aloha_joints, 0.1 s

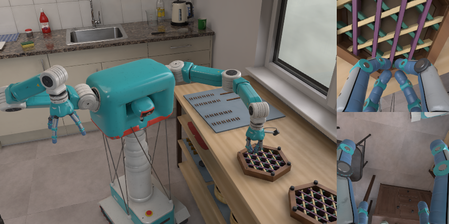R joints 169 108 -128 110 120 -115 -1, 304 -446 344, 0 0 -100, 83 56 0, 126, tips 0 -73 123, 72 0 123, 0 72 123, -72 0 123. L joints 89 46 -76 57 -86 87 24, 618 279 84, 0 0 -100, 100 -9 1, 11, tips 0 13 123, 13 0 123, 0 -12 123, -13 0 123. Torso joints 315. Base. Camera 1306 -701 974, -70 51 -51, 60 80 -3
[1.545, 0.795, -1.331, 0.990, -1.493, 1.521, 0.414, 0.09, 0.000, 0.013, 0.123, 0.013, 0.000, 0.123, 0.000, -0.012, 0.123, -0.013, 0.000, 0.123, 2.942, 1.884, -2.239, 1.920, 2.097, -2.008, -0.016, 1.00, 0.000, -0.073, 0.123, 0.072, 0.000, 0.123, 0.000, 0.072, 0.123, -0.072, 0.000, 0.123, 0.315, 0.000, 0.000, 0.000]

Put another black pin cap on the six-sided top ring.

[1.491, 0.991, -1.321, 1.255, -1.484, 1.500, 0.622, 0.20, 0.000, 0.020, 0.123, 0.021, 0.000, 0.123, 0.000, -0.018, 0.123, -0.019, 0.000, 0.123, 2.943, 1.884, -2.239, 1.921, 2.097, -2.008, -0.015, 1.00, 0.000, -0.073, 0.123, 0.072, 0.000, 0.123, 0.000, 0.072, 0.123, -0.072, 0.000, 0.123, 0.315, -0.001, 0.000, 0.000]
